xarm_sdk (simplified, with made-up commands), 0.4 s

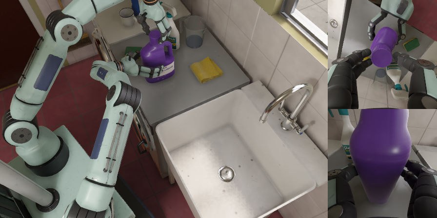R 707 239 970, 92 -20 -34, -21 -98 0, 95, tips 0 -62 176, 15 57 177, -15 55 177. L 730 238 1134, 0 0 -100, -23 97 0, 57, tips 0 40 176, 15 -39 178, -15 -39 178. Camera 178 -529 1998, 31 43 -85, 75 -66 -6
right.set_servo_cartesian([707.2, 239.2, 970.2, 179.4, -70.1, -11.4])
right.set_gripper_position(530)
right.move_thumb(0.0, -61.5, 176.5)
right.move_index(15.2, 56.6, 177.4)
right.move_middle(-15.2, 55.1, 177.5)
left.set_servo_cartesian([730.2, 237.6, 1133.8, -180.0, 0.1, -166.8])
left.set_gripper_position(316)
left.move_thumb(0.0, 40.1, 176.1)
left.move_index(15.2, -39.0, 177.9)
left.move_middle(-15.2, -39.3, 177.8)

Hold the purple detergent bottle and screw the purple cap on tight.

right.set_servo_cartesian([659.3, 250.0, 987.2, 179.4, -70.2, -11.4])
right.set_gripper_position(716)
right.move_thumb(0.0, -77.7, 176.6)
right.move_index(15.2, 74.5, 177.9)
right.move_middle(-15.2, 74.9, 178.0)
left.set_servo_cartesian([714.6, 237.7, 1176.0, -178.8, 6.1, -166.8])
left.set_gripper_position(508)
left.move_thumb(0.0, 58.4, 176.2)
left.move_index(15.2, -57.3, 177.9)
left.move_middle(-15.2, -57.1, 177.9)
